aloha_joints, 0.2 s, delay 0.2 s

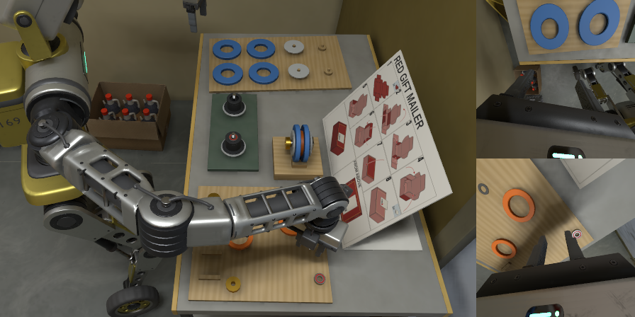R joints 102 60 -115 65 -78 80 -40, 497 -475 79, 0 0 -100, 68 -73 -1, 36. L joints 112 62 -111 100 -80 87 4, 441 323 141, 0 0 -100, -54 -84 0, 83. Torso joints 415. Base. Camera 234 -788 909, 17 57 -80, 96 -29 0
[1.960, 1.087, -1.938, 1.754, -1.401, 1.517, 0.064, 0.75, 1.786, 1.045, -2.012, 1.138, -1.359, 1.392, -0.697, 0.33, 0.415, 0.000, 0.000, 0.000]

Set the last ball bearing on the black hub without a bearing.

[1.959, 1.087, -1.938, 1.755, -1.402, 1.517, 0.064, 0.75, 1.650, 0.971, -1.982, 0.828, -1.300, 1.351, -0.930, 0.33, 0.415, 0.000, 0.000, 0.000]
